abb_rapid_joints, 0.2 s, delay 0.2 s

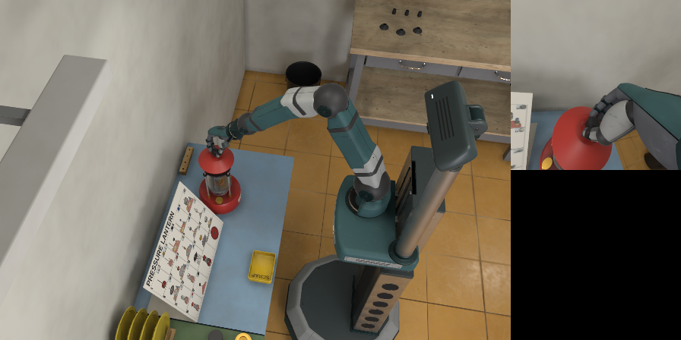R joints 18 25 113 2 25, 615 -153 324, 17 21 -96, 79 -62 0, 24, tips 15 26 124, 19 64 126, 3 66 124. Torso joints 785. Base. Camera 280 920 1763, 10 -57 -81, -99 -16 0
MoveAbsJ [18.2,25.4,112.8,1.9,25.2], vmax, fine, tool0;
g_MoveTo 23.7;
Set_thumb [14.9,26.3,124.5];
Set_index [19.1,64.2,125.7];
Set_middle [2.8,65.9,124.4];
Set_torso [785.1];
Set_base [0.0,0.0,0.0];

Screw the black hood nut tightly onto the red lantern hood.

MoveAbsJ [18.2,25.1,112.7,2.3,25.5], vmax, fine, tool0;
g_MoveTo 44.9;
Set_thumb [15.0,17.6,124.3];
Set_index [20.6,76.3,125.6];
Set_middle [3.9,76.7,125.4];
